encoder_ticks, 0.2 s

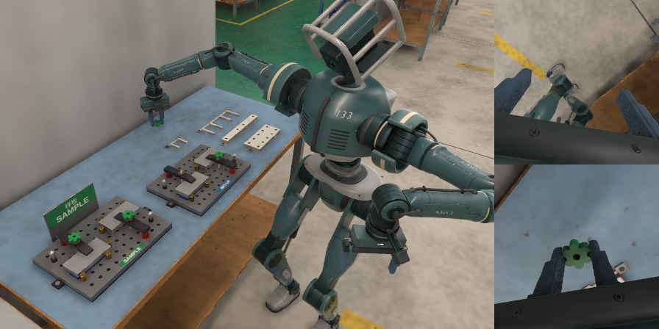R joints 44 96 -69 61 -75 71 -113, 264 -725 58, 0 -1 -100, -97 23 0, 32. L joints 116 77 -107 117 99 -94 86, 373 349 195, 0 0 -100, 72 -70 0, 110. Torso joints 389. Base. Camera 1029 568 941, -58 -56 -60, -72 69 5
2553,3138,1267,2746,1198,2857,767,32,3366,2923,826,3385,3173,974,3024,110,389,0,0,2048

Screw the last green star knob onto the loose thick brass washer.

2559,3177,1293,2889,1165,2869,719,0,3366,2923,826,3385,3173,974,3024,110,389,0,0,2048
